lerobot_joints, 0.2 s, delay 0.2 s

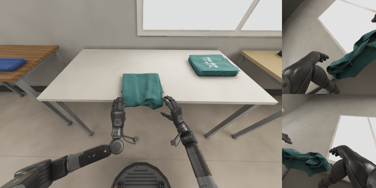R joints -4 11 -3 99 -31 35 56, 477 -140 803, 79 56 -23, 28 -1 96, 96, tips 16 -12 123, 21 106 124, 4 106 125, -13 107 122, -27 102 104. L joints 25 34 -72 103 -87 -72 111, 481 109 798, 96 -2 -29, -29 1 -96, 96, tips 15 13 123, 21 -105 124, 4 -106 125, -13 -106 122, -29 -104 102. Torso joints 225. Base. Head 0 42. Camera 127 0 1310, 67 0 -75, 0 -100 0
{"right_j1.pos": -4.5, "right_j2.pos": 10.6, "right_j3.pos": -3.2, "right_j4.pos": 98.6, "right_j5.pos": -31.2, "right_j6.pos": 35.2, "right_j7.pos": 55.8, "right_grip.pos": 100, "right_thumb_x.pos": 15.6, "right_thumb_y.pos": -12.3, "right_thumb_z.pos": 122.6, "right_index_x.pos": 21.3, "right_index_y.pos": 105.6, "right_index_z.pos": 124.2, "right_middle_x.pos": 3.8, "right_middle_y.pos": 106.2, "right_middle_z.pos": 125.2, "right_ring_x.pos": -12.7, "right_ring_y.pos": 106.7, "right_ring_z.pos": 122.0, "right_little_x.pos": -27.5, "right_little_y.pos": 101.9, "right_little_z.pos": 103.5, "left_j1.pos": 24.9, "left_j2.pos": 34.0, "left_j3.pos": -71.5, "left_j4.pos": 103.3, "left_j5.pos": -87.4, "left_j6.pos": -71.7, "left_j7.pos": 110.9, "left_grip.pos": 100, "left_thumb_x.pos": 15.2, "left_thumb_y.pos": 12.7, "left_thumb_z.pos": 122.8, "left_index_x.pos": 21.2, "left_index_y.pos": -105.1, "left_index_z.pos": 124.4, "left_middle_x.pos": 3.8, "left_middle_y.pos": -106.3, "left_middle_z.pos": 125.1, "left_ring_x.pos": -12.8, "left_ring_y.pos": -106.3, "left_ring_z.pos": 121.9, "left_little_x.pos": -28.6, "left_little_y.pos": -104.4, "left_little_z.pos": 102.2, "t1.pos": 224.5, "forward.pos": 0.0, "left.pos": 0.0, "turn_left.pos": 0.0, "pan.pos": -0.1, "tilt.pos": 42.1}

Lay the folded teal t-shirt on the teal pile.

{"right_j1.pos": 1.1, "right_j2.pos": 10.1, "right_j3.pos": -4.2, "right_j4.pos": 92.8, "right_j5.pos": -29.6, "right_j6.pos": 37.0, "right_j7.pos": 53.3, "right_grip.pos": 100, "right_thumb_x.pos": 15.5, "right_thumb_y.pos": -12.4, "right_thumb_z.pos": 122.6, "right_index_x.pos": 21.2, "right_index_y.pos": 106.3, "right_index_z.pos": 123.6, "right_middle_x.pos": 3.8, "right_middle_y.pos": 106.4, "right_middle_z.pos": 125.2, "right_ring_x.pos": -12.7, "right_ring_y.pos": 106.8, "right_ring_z.pos": 122.0, "right_little_x.pos": -28.1, "right_little_y.pos": 104.8, "right_little_z.pos": 101.7, "left_j1.pos": 28.0, "left_j2.pos": 31.2, "left_j3.pos": -70.7, "left_j4.pos": 97.1, "left_j5.pos": -88.3, "left_j6.pos": -70.2, "left_j7.pos": 114.2, "left_grip.pos": 100, "left_thumb_x.pos": 15.5, "left_thumb_y.pos": 12.1, "left_thumb_z.pos": 122.7, "left_index_x.pos": 21.2, "left_index_y.pos": -106.2, "left_index_z.pos": 124.3, "left_middle_x.pos": 3.9, "left_middle_y.pos": -106.6, "left_middle_z.pos": 124.8, "left_ring_x.pos": -12.7, "left_ring_y.pos": -106.5, "left_ring_z.pos": 121.9, "left_little_x.pos": -28.5, "left_little_y.pos": -104.6, "left_little_z.pos": 102.3, "t1.pos": 224.4, "forward.pos": 0.2, "left.pos": 0.0, "turn_left.pos": 0.0, "pan.pos": -0.1, "tilt.pos": 42.0}
